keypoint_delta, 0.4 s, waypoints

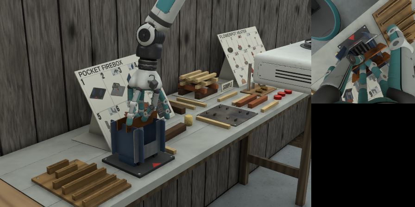R -45 437 1159, -11 98 -14, -77 1 64, 1, tips 0 -8 147, 89 -29 145, 6 7 147, -6 7 147, -89 -29 145. Base. Camera 596, 0 32 95, 100 1 0

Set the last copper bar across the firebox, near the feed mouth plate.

R501502500501500497495500503t500499500i502499500m500501500r500501500l499500500 B500499500
